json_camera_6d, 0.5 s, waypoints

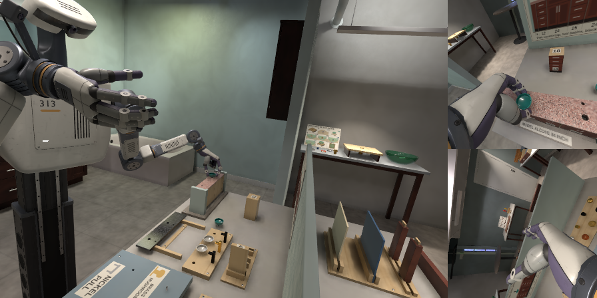R -147 -108 426, 89 -13 44, 41 65 -64, 96, tips 15 -12 123, 21 106 124, 4 106 125, -13 107 122, -28 104 102. L -61 132 1246, -1 100 -5, -95 -3 -30, 32, tips 15 -23 124, 24 -70 125, 6 -71 125, -10 -43 56, -22 -41 51. Base. Camera 579, 11 -96 -24
{"right": {"position": [-0.147, -0.108, 0.426], "rotation": [0.203, -0.749, -0.631, 0.412, 0.650, -0.638], "gripper": 0.096, "thumb": [0.015, -0.012, 0.123], "index": [0.021, 0.106, 0.124], "middle": [0.004, 0.106, 0.125], "ring": [-0.013, 0.107, 0.122], "little": [-0.028, 0.104, 0.102]}, "left": {"position": [-0.061, 0.132, 1.246], "rotation": [0.300, -0.044, -0.953, -0.954, -0.027, -0.299], "gripper": 0.032, "thumb": [0.015, -0.023, 0.124], "index": [0.024, -0.070, 0.125], "middle": [0.006, -0.071, 0.125], "ring": [-0.010, -0.043, 0.056], "little": [-0.022, -0.041, 0.051]}, "base": [0.000, 0.000, 0.000]}

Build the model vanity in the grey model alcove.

{"right": {"position": [-0.147, -0.108, 0.426], "rotation": [0.203, -0.749, -0.631, 0.412, 0.650, -0.638], "gripper": 0.096, "thumb": [0.015, -0.012, 0.123], "index": [0.021, 0.106, 0.124], "middle": [0.004, 0.106, 0.125], "ring": [-0.013, 0.107, 0.122], "little": [-0.028, 0.104, 0.102]}, "left": {"position": [-0.062, 0.136, 1.247], "rotation": [0.300, -0.045, -0.953, -0.954, -0.027, -0.300], "gripper": 0.018, "thumb": [0.015, -0.040, 0.120], "index": [0.023, -0.062, 0.123], "middle": [0.006, -0.062, 0.122], "ring": [-0.010, -0.042, 0.056], "little": [-0.021, -0.041, 0.052]}, "base": [0.000, 0.000, 0.000]}
